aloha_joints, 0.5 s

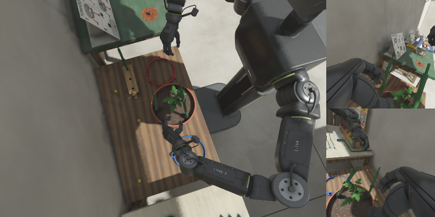R joints 77 74 -65 134 96 -58 32, 390 -147 560, -19 31 -93, 82 57 2, 36, tips 12 15 104, 20 64 105, 5 64 105, -8 34 56, -18 33 50. L joints 101 59 -118 98 -22 43 158, 479 145 499, -46 -61 -64, -79 61 -1, 36, tips 13 -15 104, 20 -63 105, 6 -64 105, -8 -34 55, -18 -33 50. Torso joints 833. Base. Camera 561 260 1267, -6 -23 -97, -96 29 -1
[1.765, 1.037, -2.055, 1.716, -0.376, 0.751, 2.752, 0.44, 0.013, -0.015, 0.104, 0.020, -0.063, 0.105, 0.006, -0.064, 0.105, -0.008, -0.034, 0.055, -0.018, -0.033, 0.050, 1.337, 1.288, -1.132, 2.343, 1.668, -1.021, 0.563, 0.44, 0.012, 0.015, 0.104, 0.020, 0.064, 0.105, 0.005, 0.064, 0.105, -0.008, 0.034, 0.056, -0.018, 0.033, 0.050, 0.833, 0.000, 0.000, 0.000]

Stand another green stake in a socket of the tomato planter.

[1.586, 1.092, -2.027, 1.947, -0.173, 0.437, 2.845, 0.44, 0.013, -0.015, 0.104, 0.020, -0.063, 0.105, 0.006, -0.064, 0.105, -0.008, -0.034, 0.055, -0.018, -0.033, 0.050, 1.314, 1.364, -1.122, 2.324, 1.710, -1.005, 0.544, 0.44, 0.012, 0.015, 0.104, 0.020, 0.064, 0.105, 0.005, 0.064, 0.105, -0.008, 0.034, 0.056, -0.018, 0.033, 0.050, 0.833, 0.000, 0.000, 0.000]
